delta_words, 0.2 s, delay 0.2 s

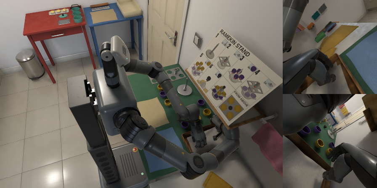R 468 1056 607, 25 95 18, -28 -11 95, 43, tips 17 17 124, 26 77 125, 6 77 125, -15 77 121. L 328 1090 507, 9 99 -10, -33 12 93, 22, tips 17 -27 124, 25 -66 125, 6 -66 125, -14 -66 121. Base. Camera 1148, -1 77 64, 100 1 0

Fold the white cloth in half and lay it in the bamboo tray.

R right 0 open 1t500500500i500500500m500500500r500500500 L right 2 down 27 near 8 tipaway 2 tipleft 4 close 11t500494499i500506499m500504499r500506500 B500500500
